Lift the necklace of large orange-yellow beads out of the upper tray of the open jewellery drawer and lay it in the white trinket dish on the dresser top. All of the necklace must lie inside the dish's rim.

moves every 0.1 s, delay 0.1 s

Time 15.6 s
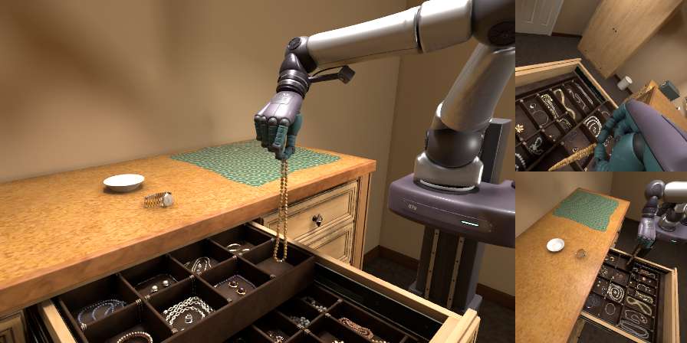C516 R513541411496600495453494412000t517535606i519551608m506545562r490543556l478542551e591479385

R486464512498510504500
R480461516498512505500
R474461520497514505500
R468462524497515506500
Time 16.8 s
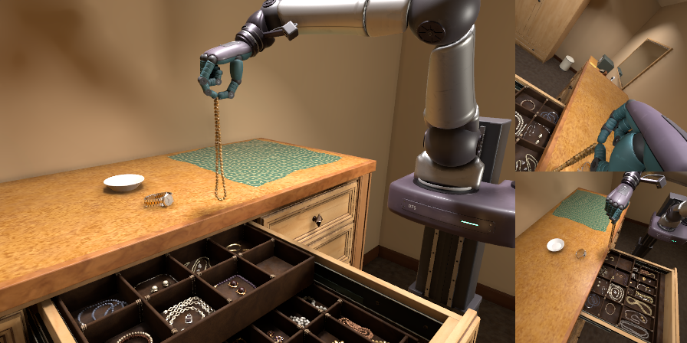C516 R475515436475596492420475446000t517535606i519551608m506545562r489543556l478542551e573477397

R447500537497516507500e463519516
R448500537497516507500
R448500538497516507500
R448501537498516507500
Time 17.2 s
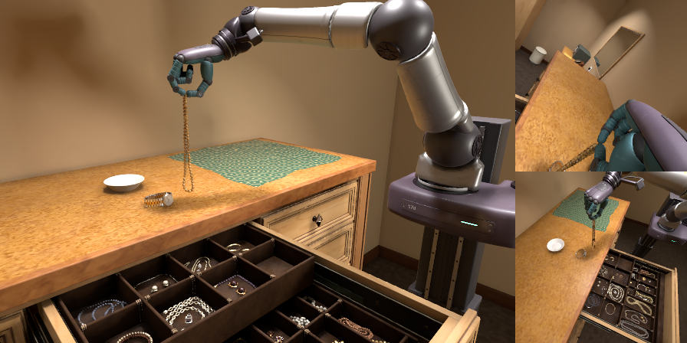C516 R456515449466594494413467463000t517535606i519551608m506545562r489543556l478542551e560483403

R448501537498516507500
R448501536497517507500
R448500536497517507500e468526525
R448501536497516507500e469528528
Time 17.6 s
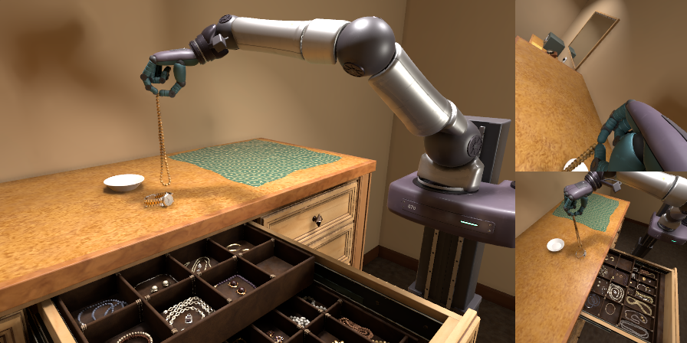C516 R437515462459591499410460481000t517535606i519551608m506545562r489543556l478542551e549490412

R448500536498516507500e470530532
R449501536497516507500e472529536
R453500533497515507500e476528537
R458500530498513506500
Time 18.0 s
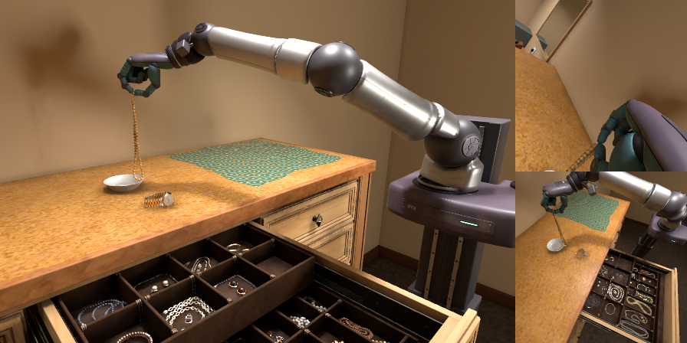C516 R421515473454589503411454497000t517535606i519551608m506545562r489543556l478542551e538499423

R465500524499511505500
R472499520499510504500
R479499515499508504500
R485499511499505503500
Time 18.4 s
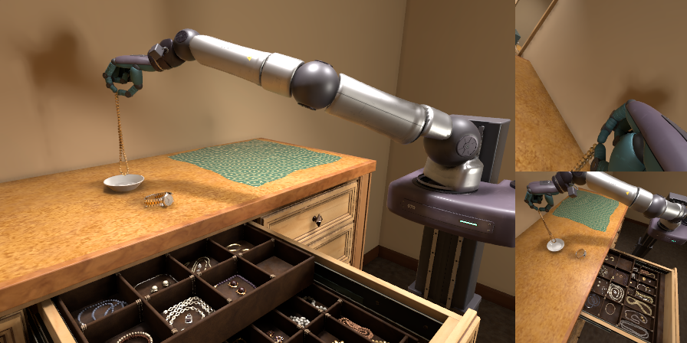C516 R406515483450586508415449512000t517535606i519551608m506545562r489543556l478542551e531507436

R492500506500503502500
hold
hold
R502499499500500501500
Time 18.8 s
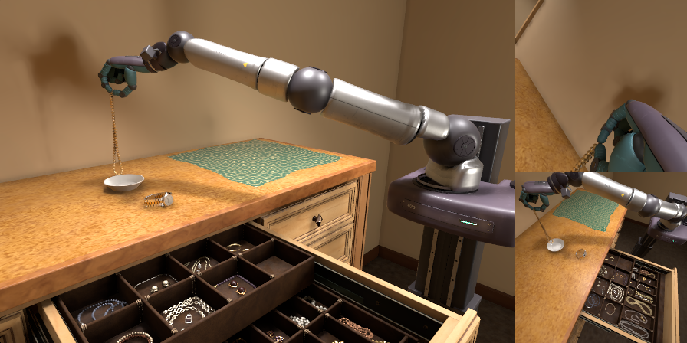C516 R402516485448585510416447516000t517535606i519551608m506545562r489543556l478542551e530510443

hold
hold
hold
R503498500
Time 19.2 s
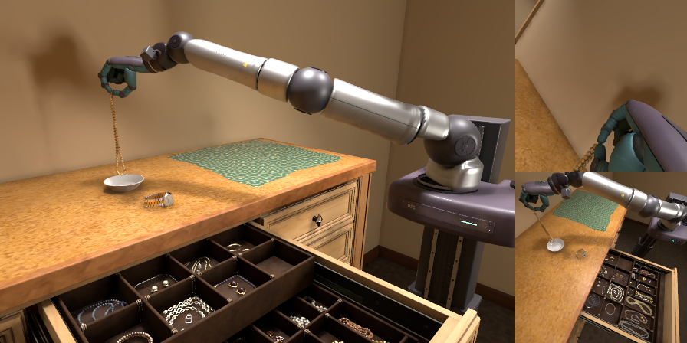C516 R402516485448585510417447516000t517535606i519551608m506545562r489543556l478542551e530510443

hold
hold
hold
hold
hold
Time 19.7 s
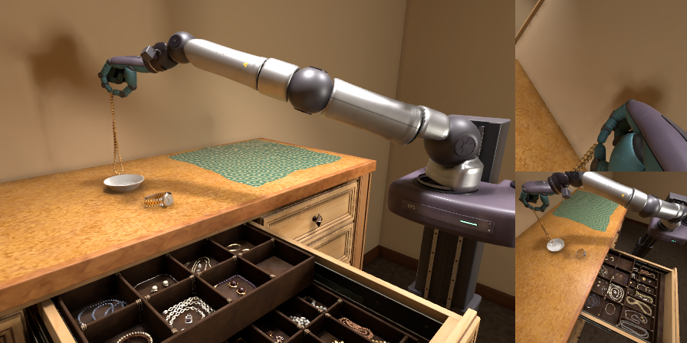C516 R402515485448585510417447516000t517535606i519551608m506545562r489543556l478542551e530510443

hold
hold
hold
hold
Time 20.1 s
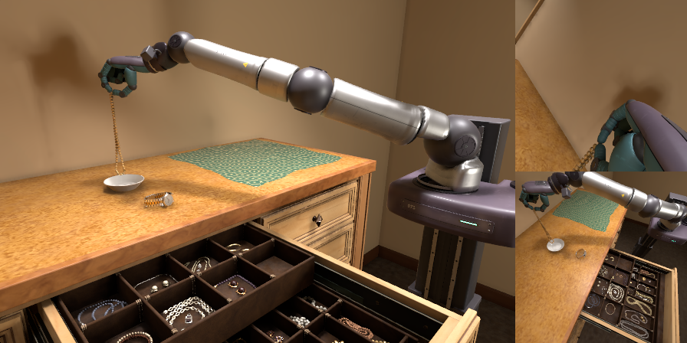C516 R402515485448585510417447516000t517535606i519551608m506545562r489543556l478542551e530510443

hold
hold
R503505499
R503512499
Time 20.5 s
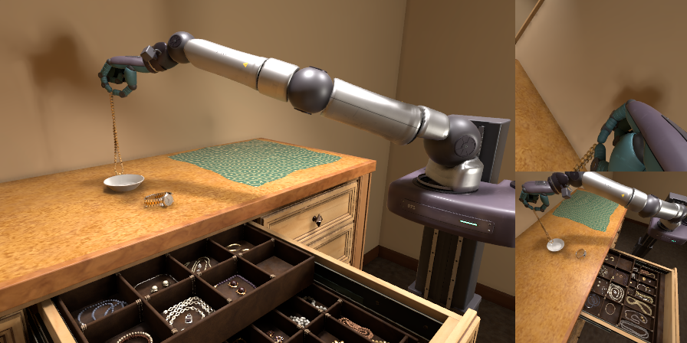C516 R402515485448585510417447516000t517535606i519551608m506545562r489543556l478542551e530510443

R505522496500500499500
R507528495500500498500
R509534493500500497500
R510538493499500496500
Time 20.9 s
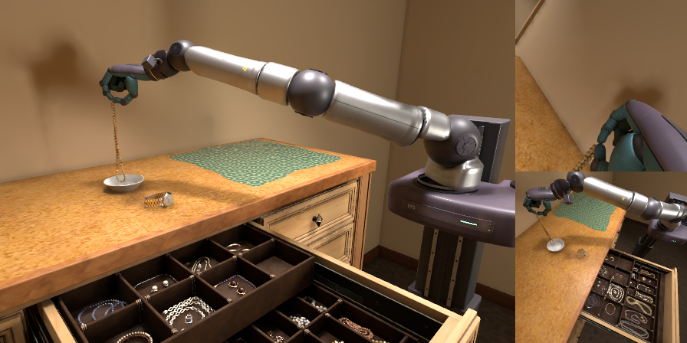C516 R403521485448585510416447516000t517535606i519551608m506545562r489543556l478542551e530512438

R508542495499500495500
R505543498499500494500
R502544500499500494500
R501543500499499494500
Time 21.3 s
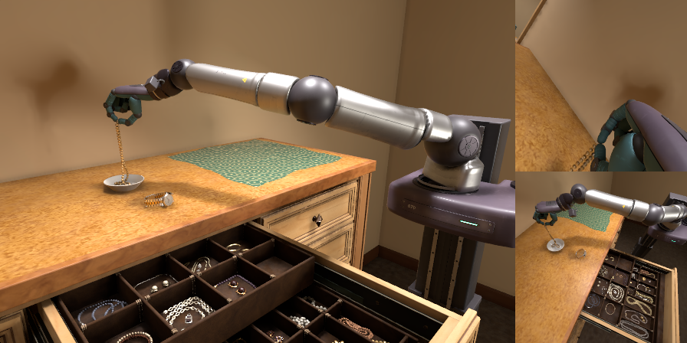C516 R405536482453588509414452516000t517535606i519551608m506545562r489543556l478542551e529515432

R501543500499499494500
R500543500499499494500
R498543501499500494500
R496543502499500494500
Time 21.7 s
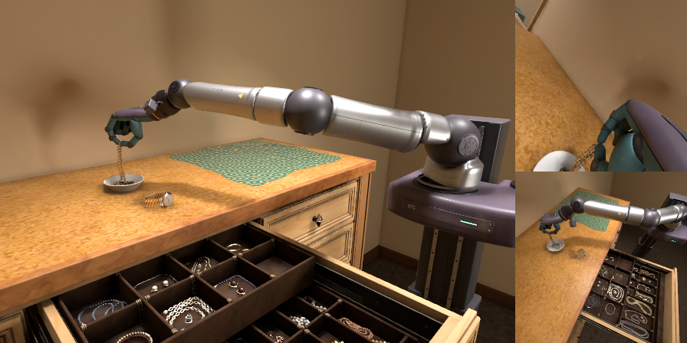C516 R405552482460591507410459516000t517535606i519551608m506545562r489543556l478542551e528521433

R495540501499500496500
R496536501499500497500
R498530500
R500524500499500499500
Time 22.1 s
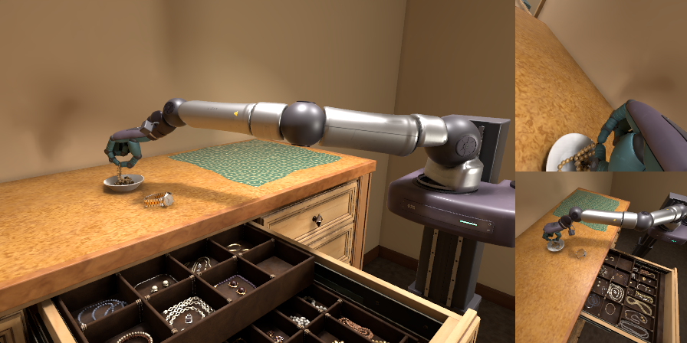C516 R403567483465594506408465516000t517535606i519551608m506545562r489543556l478542551e526529438

R501518500
R502512500
hold
hold
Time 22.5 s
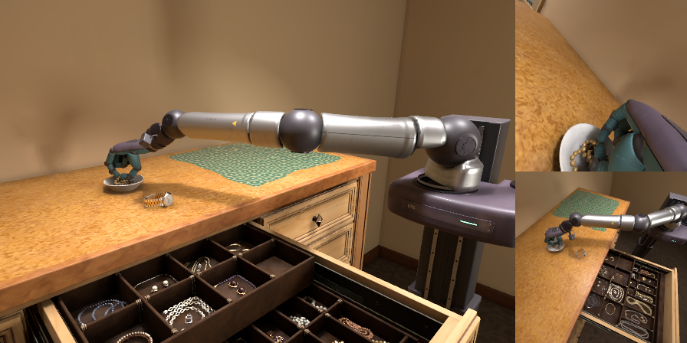C516 R402574483466594505408466516000t517535606i519551608m506545562r489543556l478542551e526532440

hold
R502500500
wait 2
Rt501509495i502493494m500500502r500499502l501499501
Rt501501498i500504498m500498507r500499503l501499502
Rt500496500i499511499m500499510r500498508l501498507
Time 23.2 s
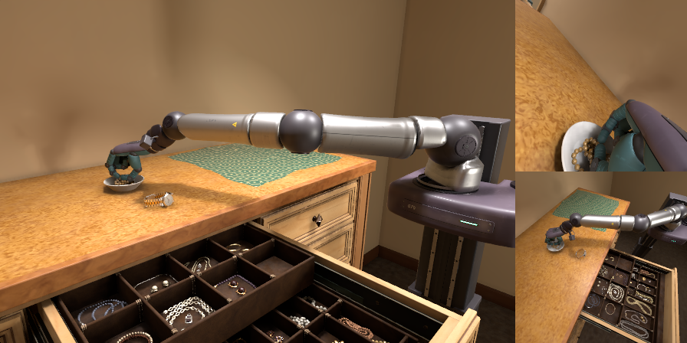C516 R403575483466594505407466516000t517535606i519551608m506545562r490543556l478542551e526532440

Rt500494501i498512500m500499508r500499505
Rt500493502i499509501m500500505
Rt500495502m500500502r500500502l500500502
Rt500496501i500500501
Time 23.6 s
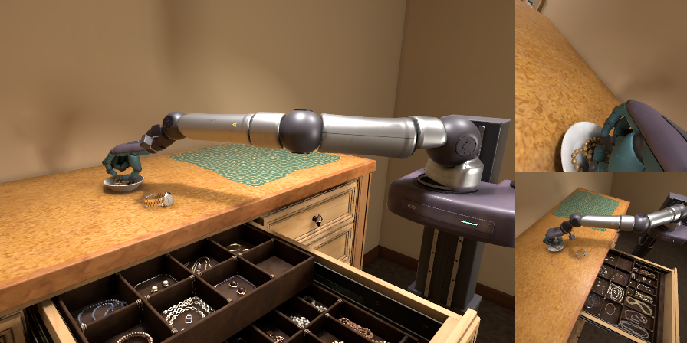C516 R403575483466594505407466516007t517532605i518563608m506543573r490541563l479540558e526532440

R501500500t500494501i500502500m500500501r500500502
R502495500t500493501e499502500
R503489500t499491501i499504499r500499501
R505480499i499503500r500499501
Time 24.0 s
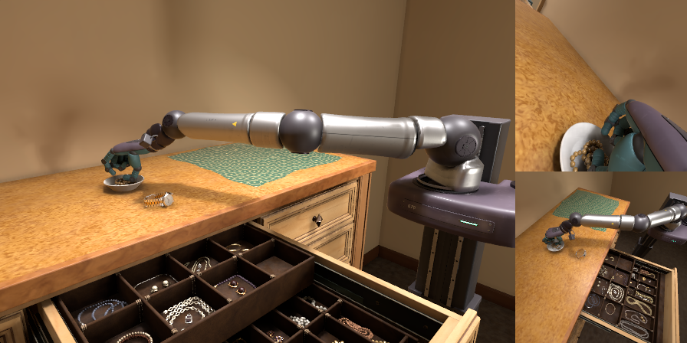C516 R403574483467594505407466516014t517526606i518566608m506543574r490541565l478540559e526532440

R507469498t499493500i499505500
R514460497t500499500r500500501
R522456496t500499500i500505500
R531458495t500501500i500503500
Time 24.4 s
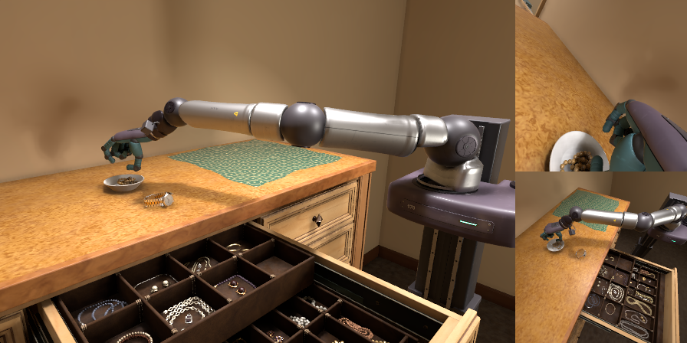C516 R405564483466594506408466516023t517520607i517571608m506543574r490540566l478540559e526528437

R536462494t499498500i499504500
R539469493
R538475493t500497500i500503500e515478466
R533482494t500498500i500502500
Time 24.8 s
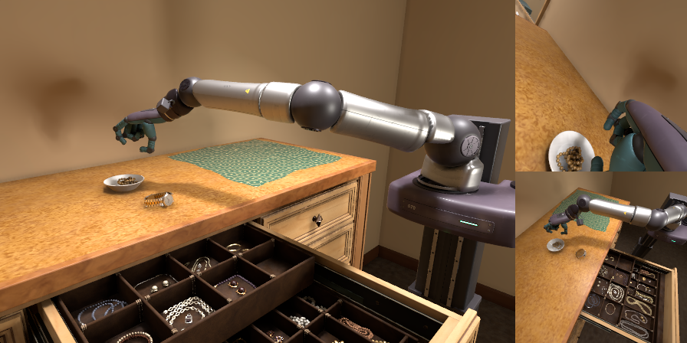C516 R417551480466594505408465516026t516519607i516575608m506543574r490540566l478540559e530517425

R526488496
R516493498
hold
hold
